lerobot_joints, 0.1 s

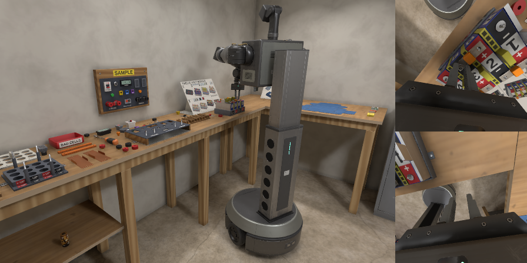R joints 106 39 -117 109 -70 6 -44, 501 -290 1033, 0 0 -100, 38 -92 0, 27. L joints 92 -15 -109 71 -72 9 139, 493 -84 978, 0 0 -100, 62 79 0, 14. Torso joints 839. Base. Camera -1140 1154 1321, 84 -44 -30, -46 -89 0
{"right_j1.pos": 105.6, "right_j2.pos": 38.6, "right_j3.pos": -117.3, "right_j4.pos": 108.6, "right_j5.pos": -69.7, "right_j6.pos": 6.2, "right_j7.pos": -44.3, "right_grip.pos": 24, "left_j1.pos": 92.3, "left_j2.pos": -15.0, "left_j3.pos": -109.0, "left_j4.pos": 70.7, "left_j5.pos": -72.2, "left_j6.pos": 8.6, "left_j7.pos": 138.6, "left_grip.pos": 13, "t1.pos": 839.1, "forward.pos": 0.0, "left.pos": 0.0, "turn_left.pos": 0.0}

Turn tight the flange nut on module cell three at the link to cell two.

{"right_j1.pos": 105.6, "right_j2.pos": 38.6, "right_j3.pos": -117.3, "right_j4.pos": 108.5, "right_j5.pos": -69.7, "right_j6.pos": 6.1, "right_j7.pos": -44.3, "right_grip.pos": 24, "left_j1.pos": 92.1, "left_j2.pos": -14.9, "left_j3.pos": -108.8, "left_j4.pos": 70.7, "left_j5.pos": -72.3, "left_j6.pos": 8.3, "left_j7.pos": 139.6, "left_grip.pos": 0, "t1.pos": 839.3, "forward.pos": 0.0, "left.pos": 0.0, "turn_left.pos": 0.0}
